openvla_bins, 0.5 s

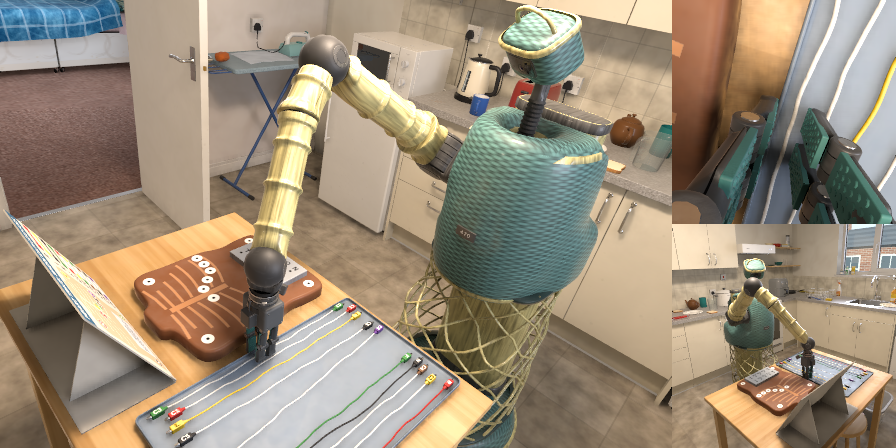R -172 281 1093, -12 85 52, 71 44 -55, 22. Base. Camera 846, 12 -85 -51

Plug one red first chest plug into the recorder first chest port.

139 135 119 128 128 128 50 128 128 128
